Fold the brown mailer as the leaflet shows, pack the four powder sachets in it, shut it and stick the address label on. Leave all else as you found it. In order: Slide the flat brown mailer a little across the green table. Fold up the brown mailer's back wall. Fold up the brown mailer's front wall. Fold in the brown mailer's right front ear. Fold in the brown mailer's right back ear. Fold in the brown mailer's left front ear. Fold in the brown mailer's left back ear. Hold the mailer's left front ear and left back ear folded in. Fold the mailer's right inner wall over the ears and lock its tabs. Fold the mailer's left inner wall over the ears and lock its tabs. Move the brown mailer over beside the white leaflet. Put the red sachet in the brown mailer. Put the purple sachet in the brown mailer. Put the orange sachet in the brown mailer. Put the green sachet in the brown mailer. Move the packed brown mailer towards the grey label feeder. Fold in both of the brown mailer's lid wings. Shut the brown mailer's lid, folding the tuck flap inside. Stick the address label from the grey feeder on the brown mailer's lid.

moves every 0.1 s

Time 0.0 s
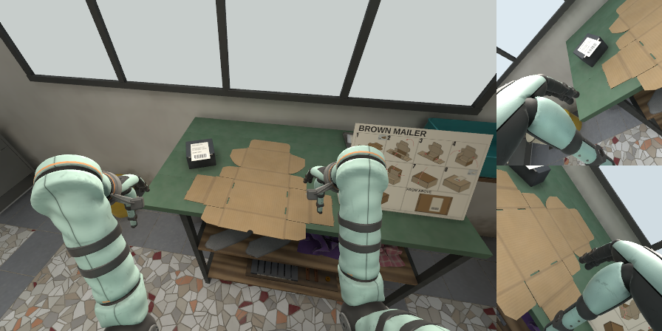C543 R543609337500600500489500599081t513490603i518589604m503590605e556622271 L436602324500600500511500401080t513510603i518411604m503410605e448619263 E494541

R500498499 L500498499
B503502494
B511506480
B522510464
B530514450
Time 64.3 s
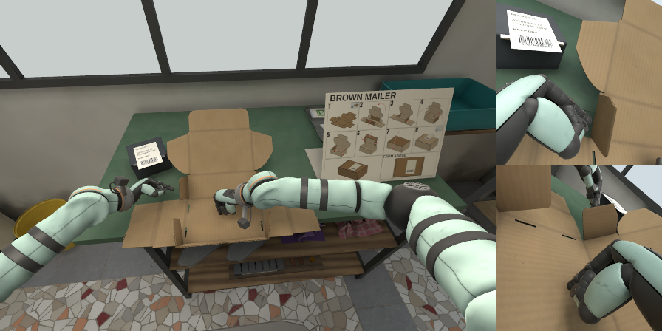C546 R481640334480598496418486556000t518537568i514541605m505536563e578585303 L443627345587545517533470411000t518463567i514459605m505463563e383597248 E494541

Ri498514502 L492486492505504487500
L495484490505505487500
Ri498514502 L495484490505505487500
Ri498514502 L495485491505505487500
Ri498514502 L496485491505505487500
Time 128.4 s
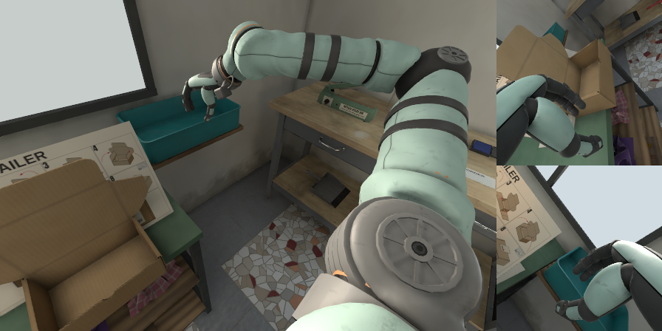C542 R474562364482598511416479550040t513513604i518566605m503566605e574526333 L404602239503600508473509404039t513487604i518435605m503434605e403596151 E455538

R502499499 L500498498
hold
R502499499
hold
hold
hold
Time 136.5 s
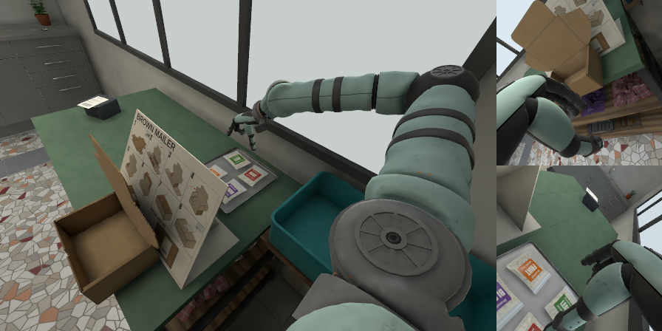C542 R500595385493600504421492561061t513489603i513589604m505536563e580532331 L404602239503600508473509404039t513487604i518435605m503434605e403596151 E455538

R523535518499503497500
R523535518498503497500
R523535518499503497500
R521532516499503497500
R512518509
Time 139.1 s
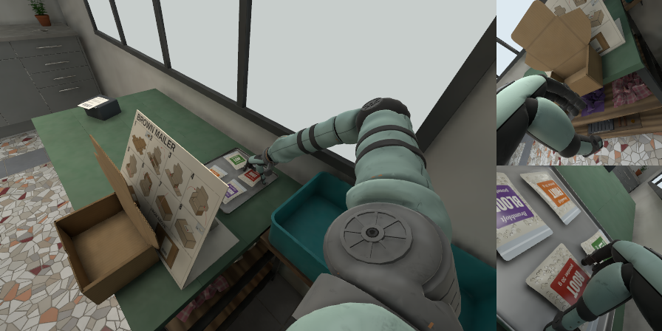C542 R514642395499600501425499566061t513489603i513589604m505536563e569549341 L403602239502600508473509404039t513487604i518435605m503434605e403596151 E455538

Rt500507502i500498501
Rt500509501i500496501
R500499499i500496501
R500500499i500495501
R500501499t500507500i500493500
Rt500507500
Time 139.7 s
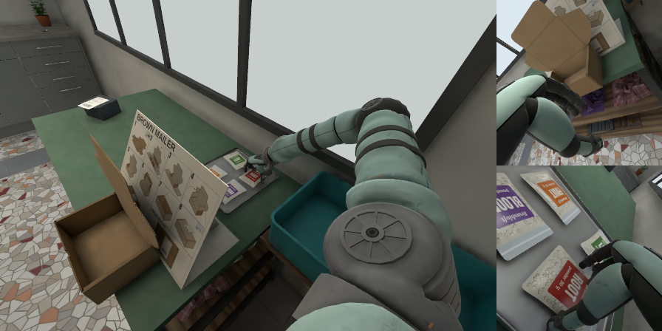C542 R514642395499600501425499566051t513496604i513582605m505536563e569549341 L403602239502600508473509404039t513487604i518435605m503434605e403596151 E455538

R500502500t500505501i500497500
Rt501506501i500496501m500500499
Rt501510502i500492502m500500497
Rt501512502
Rt501513501i500492501m500500497
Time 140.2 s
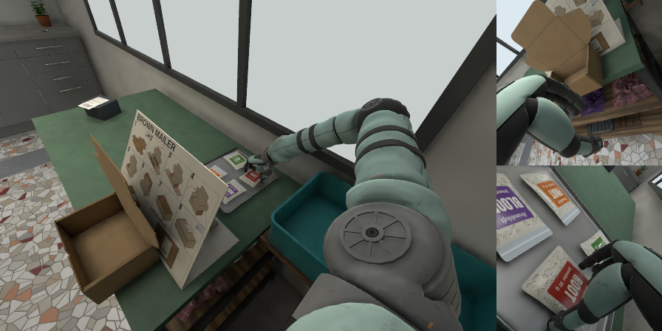C542 R513642395499600501425499566049t512496604i513580606m505536560e569550341 L403602239503600508473509404039t513487604i518435605m503434605e403596152 E455538

Rm500500497
Ri500492501
hold
Rm500500497
R501498500
R501494500
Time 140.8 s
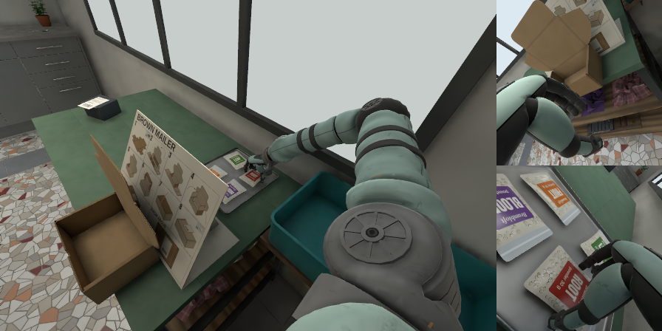C542 R513642395499600501425499566047t512498604i513579606m505537556e569549341 L403602239503600508473509404039t513487604i518435605m503434605e403596152 E455538

R500486500t500509501m500500498
R501469499
R499455497
R494451491501500501500i501492501m500501499
R488453486501499502500
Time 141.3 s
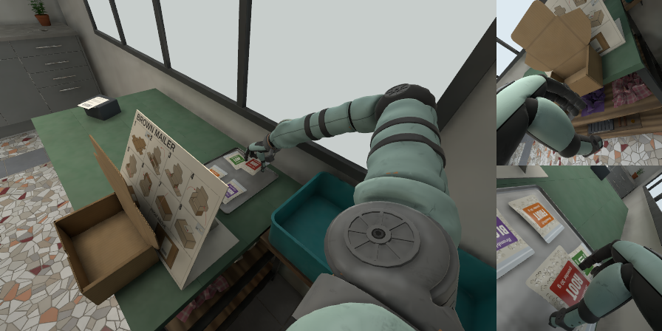C542 R512625394498600502425498566044t513501605i513579606m505537554e575540337 L404602239502600508473509404039t513487604i518435605m503434605e403596151 E455538

R484455484501498502500
R481456483502498502500
R480456482502498503500
R481456481501498503500
R481456481501497502500
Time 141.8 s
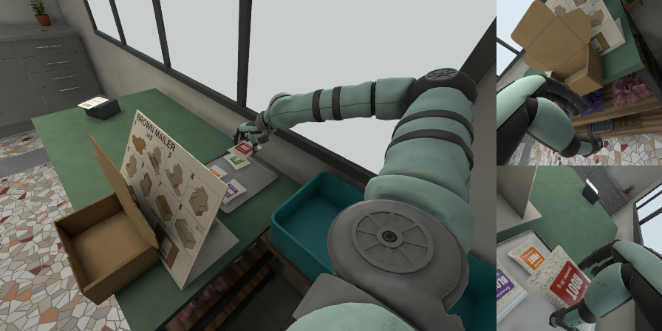C542 R502601385494600505423492563044t512501605i513578606m505537553e581532331 L403602239503600508473509404039t513487604i518435605m503434605e403596151 E455538

R480456481502497503500
R480456481502498503500
R480457481501498503500
R478459479501498503500
R476462476502498502500
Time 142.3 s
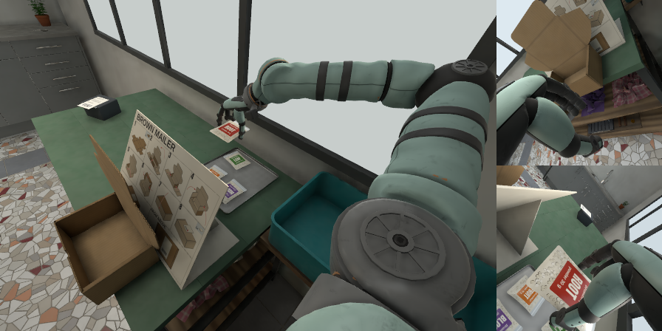C542 R491578375489599508421486560044t512501605i513578606m505537553e582529329 L403602239502600508473509404039t513487604i518435605m503434605e403596151 E455538

R475464475502498502500
R476466476501498503500
R486479485
R496492495
hold
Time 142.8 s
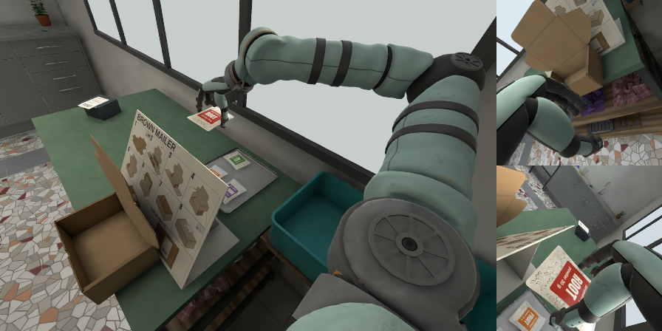C542 R481565366486598510420482558044t512501605i513578606m505537553e579527331 L404602239503600508473509404039t513487604i518435605m503434605e403596151 E455538

hold
hold
hold
B500502499
B499510495
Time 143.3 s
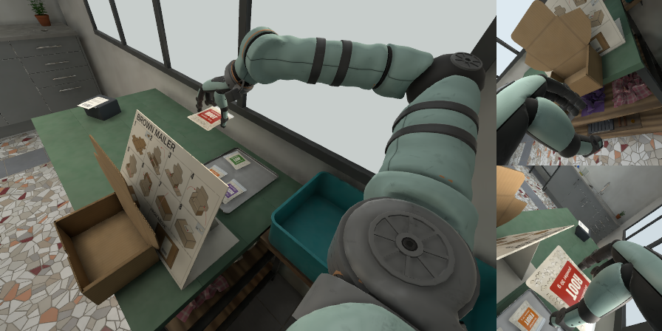C542 R481565366485598510420482557044t512501605i513578606m505537553e578527331 L403602239502600508473509404039t513487604i518435605m503434605e402596151 E455538

B497520489
B496530483
B495540479
B494549474
B493555471
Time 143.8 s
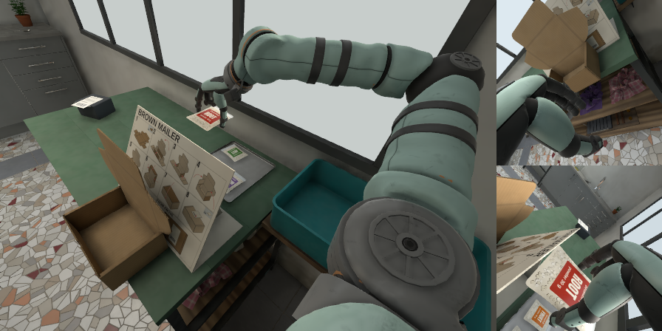C542 R480565365485598510420482557044t512501605i513578606m505537553e577527331 L403602238502600508473509404039t513487604i518435605m503434605e402596150 E455538

B493559468
B493563466
B493565465
Rt501507500i499493500 B492565465
B492563466
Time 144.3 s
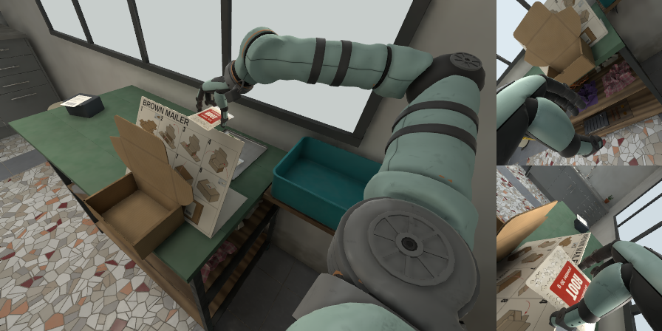C542 R481565366485598510420482558044t512501605i513578606m505537553e578527331 L403602239502600508473509404039t513487604i518435605m503434605e403596151 E455538

R501499498501500500500 B493559468
B494553471
B495546475
B495538480
B496529485
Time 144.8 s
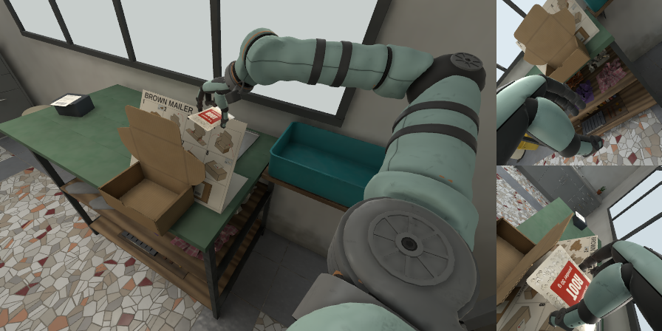C541 R481565366486598511420482557044t513501604i512578605m505537553e579527332 L404602239503600509473509404039t513487604i518435605m503434605e404596152 E455538

R503499502 B498518490
B499508496
hold
hold
hold
